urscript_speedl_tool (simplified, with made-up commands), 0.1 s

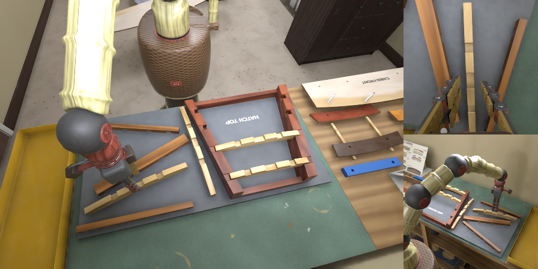R -200 575 181, 1 100 0, 45 0 -89, 39. Base. Camera 684, 1 86 51, 100 -1 0

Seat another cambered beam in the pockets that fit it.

speedl(in_tool([0.001, 0.004, 0.107, 0.00, 0.00, 0.00]), a=5)
rq_move(178)
set_base([0.000, 0.000, 0.00])
